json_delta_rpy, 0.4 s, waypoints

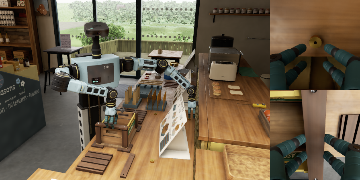R 357 -46 942, 0 -1 -100, 69 -72 1, 27, tips 18 -22 129, 19 22 130, -19 22 130, -19 -21 130. L 355 676 821, 6 6 -100, -69 72 0, 31, tips 19 24 131, 19 -23 131, -19 -24 131, -19 24 131. Base. Camera 1567 -613 1676, -80 49 -35, 52 85 0

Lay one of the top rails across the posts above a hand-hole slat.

{"right": {"position": {"x": 0.0, "y": 0.0, "z": 2.3}, "rotation": {"roll": 0.7, "pitch": -0.1, "yaw": 0.6}, "grip": 0.11, "thumb": {"thumb_x": 0.1, "thumb_y": 20.9, "thumb_z": -7.9}, "index": {"index_x": 0.0, "index_y": -34.1, "index_z": -16.7}, "middle": {"middle_x": 0.0, "middle_y": -34.2, "middle_z": -16.7}, "ring": {"ring_x": 0.0, "ring_y": 33.7, "ring_z": -17.7}}, "left": {"position": {"x": -0.6, "y": 0.0, "z": 0.5}, "rotation": {"roll": 0.0, "pitch": 0.3, "yaw": -0.2}, "index": {"index_x": 0.0, "index_y": -0.1, "index_z": 0.0}, "middle": {"middle_x": 0.0, "middle_y": 0.0, "middle_z": -0.1}, "ring": {"ring_x": 0.0, "ring_y": 0.1, "ring_z": 0.0}}, "base": {"forward": -0.1, "left": 0.1, "turn_left": 0.0}}
